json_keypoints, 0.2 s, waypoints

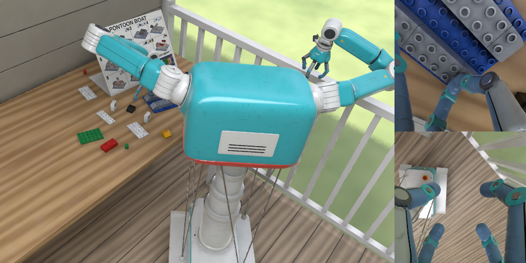R 330 -329 273, 13 1 -99, -64 -77 -9, 62, tips 0 -38 123, 38 0 123, 0 37 123, -38 0 123. L 393 356 38, 3 -6 -100, -86 -50 0, 0, tips 0 1 120, 87 0 116, 0 -4 122, -80 0 120. Base. Camera -1004 267 1134, 73 -8 -68, -1 -99 10
{"right": {"points": [314.9, -330.1, 391.6, 356.1, -297.6, 276.2, 304.2, -360.1, 268.9], "thumb": [0.0, -37.8, 123.1], "index": [37.6, 0.0, 123.4], "middle": [0.0, 37.3, 123.2], "ring": [-37.5, 0.0, 123.2]}, "left": {"points": [389.8, 362.9, 158.2, 384.7, 351.2, 38.5, 402.0, 361.3, 38.4], "thumb": [0.0, 1.4, 119.5], "index": [86.6, 0.0, 116.4], "middle": [0.0, -4.2, 122.2], "ring": [-79.9, 0.0, 119.5]}, "base": [0.0, 0.0, 0.000]}

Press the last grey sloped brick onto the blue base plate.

{"right": {"points": [318.1, -328.7, 391.6, 358.8, -296.4, 276.1, 307.1, -358.8, 269.0], "index": [37.7, 0.0, 123.4], "middle": [0.0, 37.4, 123.3], "ring": [-37.6, 0.0, 123.3]}, "left": {"points": [392.0, 366.0, 159.0, 386.3, 354.2, 39.3, 403.6, 364.2, 39.1], "thumb": [0.0, -1.6, 117.5], "index": [89.6, 0.0, 113.4], "middle": [0.0, 6.8, 114.2], "ring": [-89.9, 0.0, 113.5]}, "base": [-0.1, 0.0, 0.000]}
